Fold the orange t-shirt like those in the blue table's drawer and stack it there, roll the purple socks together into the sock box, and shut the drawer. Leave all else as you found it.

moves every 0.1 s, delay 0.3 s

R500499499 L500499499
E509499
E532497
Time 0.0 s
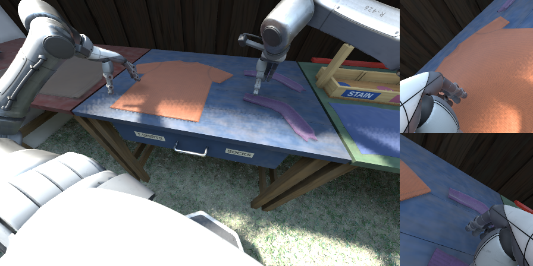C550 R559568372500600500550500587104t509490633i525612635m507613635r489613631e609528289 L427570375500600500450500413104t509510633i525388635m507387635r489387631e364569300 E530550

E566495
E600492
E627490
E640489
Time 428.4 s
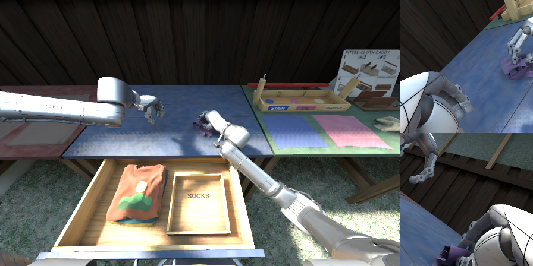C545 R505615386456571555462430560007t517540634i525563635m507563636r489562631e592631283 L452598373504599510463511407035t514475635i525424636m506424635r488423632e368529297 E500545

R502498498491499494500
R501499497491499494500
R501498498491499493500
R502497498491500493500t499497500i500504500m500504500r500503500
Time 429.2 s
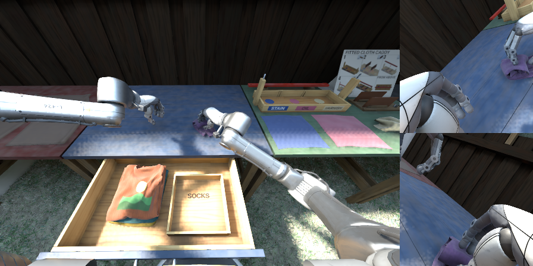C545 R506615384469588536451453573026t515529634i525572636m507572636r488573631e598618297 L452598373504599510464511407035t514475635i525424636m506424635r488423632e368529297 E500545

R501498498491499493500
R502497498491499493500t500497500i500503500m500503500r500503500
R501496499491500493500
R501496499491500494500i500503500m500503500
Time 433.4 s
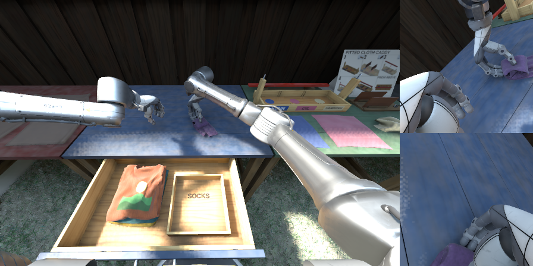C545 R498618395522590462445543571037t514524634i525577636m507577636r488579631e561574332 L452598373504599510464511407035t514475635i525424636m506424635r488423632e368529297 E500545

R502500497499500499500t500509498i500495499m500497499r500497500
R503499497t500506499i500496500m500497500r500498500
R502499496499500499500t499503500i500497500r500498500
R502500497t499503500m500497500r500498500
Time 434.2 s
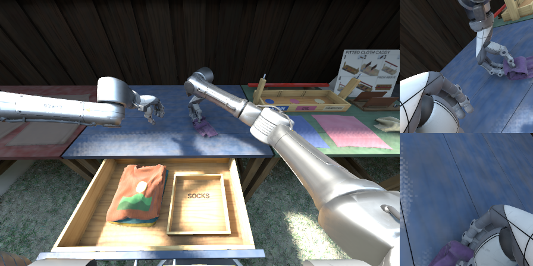C545 R499619394524589460446546570016t517538632i525568634m507572634r488569631e561574332 L452598373504599510464511407035t514475635i525424636m506424635r488423632e368529297 E500545

R503498497502500502500t499502500m500498501
R503498497503500502500t499502500i499498500r500499500
R502498497503500502500t499502500m500499500
R502498497503500502500t499503499i500497500m500498499r500498500
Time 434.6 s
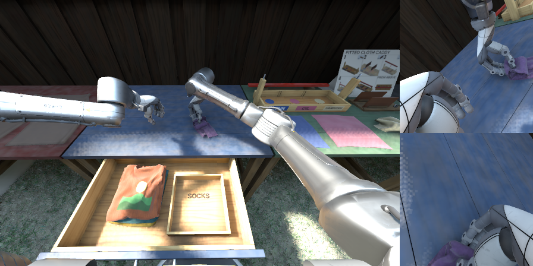C545 R500619393523589461445545570012t517540632i525566633m507570634r488567631e563575332 L452598373504599510464511407035t514475635i525424636m506424635r488423632e368529297 E500545

Rt499503499i500497500r500498500
Rt499503500
Rt499503499m500499500
Rt499503499m500498500r500499500
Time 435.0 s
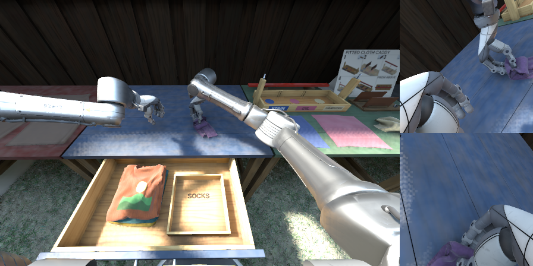C545 R500618392520591465444540572009t517541632i524564634m507568634r489565631e566577331 L452598373504599510463511408035t514475635i525424636m506424635r488423632e368529297 E500545

Rt500504499i500497499r500498500
Rt500504499
Rt500504499
Rt500504499m500498500
Rt500504499
R501498499501500501500t500504499r500499500
R502495497507500505500t500505499i499496500e516505497
R504492495512501509500t500505499
R506490494515501512500t500505498i499496499r500499500
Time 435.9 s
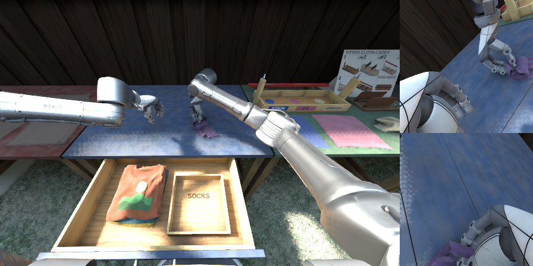C545 R500618392520591465444540572007t517542632i525563634m507566634r489562631e567577331 L452598373504599510464511407035t514475635i525424636m506424635r488423632e368529297 E500545

R506490493515501512500t500506498i500495498m500497499r500498500
R506490493515501512500t500506498
R506491492515501512500t500506499
R507492491515502512500t500506499
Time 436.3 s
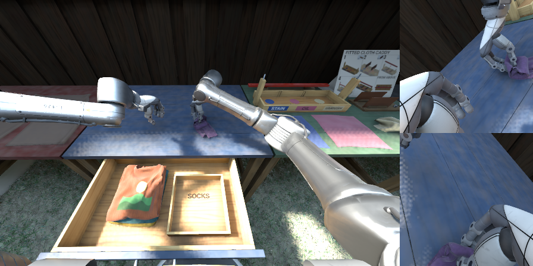C545 R501616392510597478441523577006t517542633i524563635m507565635r489562632e577582328 L452598373504599510463511408035t514475635i525424636m506424635r488423632e368529297 E500545

R507493490515503512500t500506498
R507495490516503512500t500506498i499495499r500499500
R508496490516502512500t500506498
R507497489516501512500t500506498
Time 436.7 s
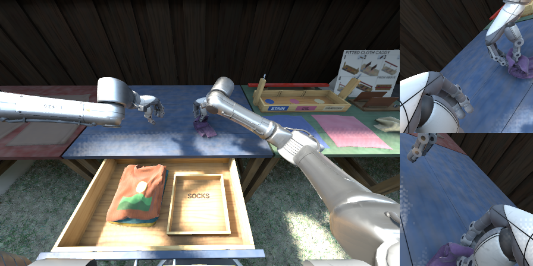C545 R502613390496600498440499580005t517542633i525562634m507564634r489560632e589592321 L452598373504599510463511408035t514475635i525424636m506424635r488423632e368529297 E500545

R507498489516501512500t500506498m500497500
R508500489516502511500t500506498
R508501489516503511500t500506498
R508502490516503512500t500507498i499494498r500499500
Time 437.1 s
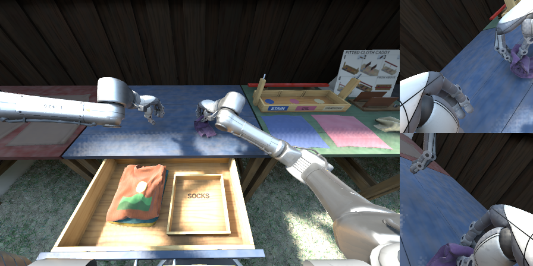C545 R504610387478595523446468578005t517542633i525562635m507564634r489559632e597605310 L452598373504599510463511408035t514475635i525424636m506424635r488423632e368529297 E500545

R507502489516502512500t500507498
R508503489515501511500t500507498
R508503489514501509500t500507498m499497499
R508504489509502506500t500507498
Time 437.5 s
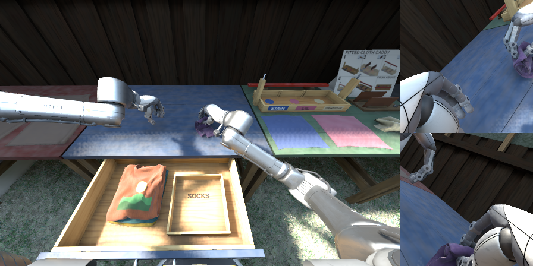C545 R506610384466584542454447571004t517542633i525562635m507563635r489559632e598620294 L452598373504599510463511408035t514475635i525424636m506424635r488423632e368529297 E500545

R507504489505502503500t500507498
R507503490t500507498r500499500
R507503490t500507498i499493498
R507503490t500507498
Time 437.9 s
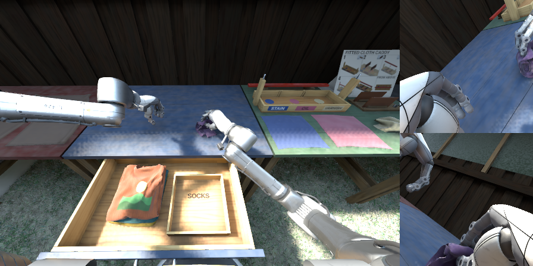C545 R509610380456568558465427559004t517543633i525562635m506563635r489558632e595632279 L452598373504599510463511408035t514475635i525424636m506424635r488423632e368529297 E500545

R507504490t500507498
R505504493t500508498m500496499
R503503495t500508498
R503503496t500508498i499493498r500499500
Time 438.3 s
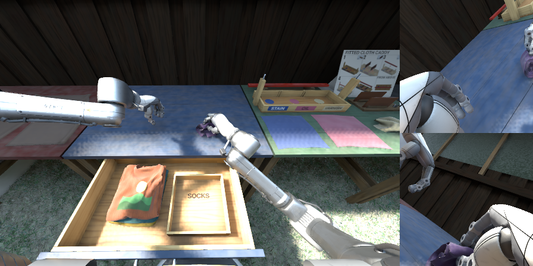C545 R511612377456567560466426558004t517543633i525562635m506563635r489558632e596634273 L452598374504599510464511407035t514475635i525424636m506424635r488423632e368529297 E500545

R503502496t501509497
R502501497t501509497i499492498m500496498r500498500
Rt501509497
Rt501509497
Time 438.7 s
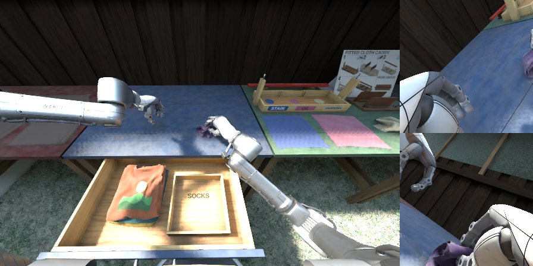C545 R513614374456567560466426558004t517542634i525562635m506563636r489557632e598635270 L452598374504599510463511407035t514475635i525424636m506424635r488423632e368529297 E500545

Rt501509497
Rt501509497m500496498
R501500499498500499500t500505498i499495498m500498499r500503500
R501500498497500498500t499498500i500500499m500501500r500507500
R501500497496500498500t499494501i500503500m500503500r500509499
R502499497496500497500t499496501i500502500m500501500r500505500
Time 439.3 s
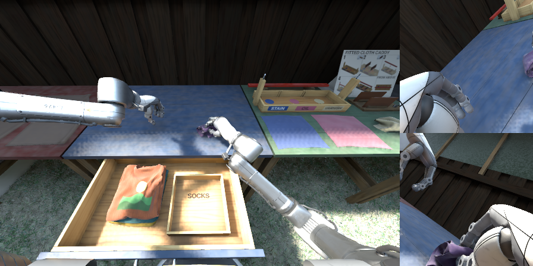C545 R514614373456567560466426558004t517542634i525562636m506562636r489556632e598635270 L452598374504599510463511407035t514475635i525424636m506424635r488423632e368529297 E500545

R502499498494500496500t499494501i500505500m500503500r500506500
R502499498492499495500t499493500i500507500m500506500r500507500
R501498498491499494500t499493500i500507500m500507500r500508500
R502498498491499494500t499495499
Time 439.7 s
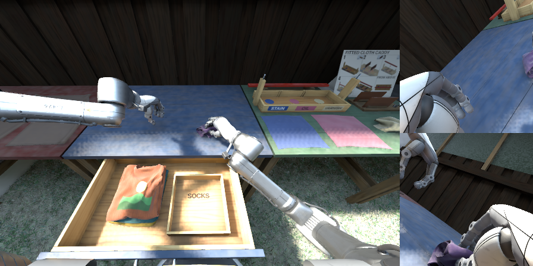C545 R514615373458571556464430562011t516538635i525564636m506565636r489564631e600633272 L452598374504599510463511407035t514475635i525424636m506424635r488423632e368529297 E500545

R501498497491500494500
R501499497491500494500t500500499i500499500m500499500r500499500
R501498498491499494500t500498500i500503500m500503500r500503500
R502498498491499494500t499494500i500506500m500506500r500506500
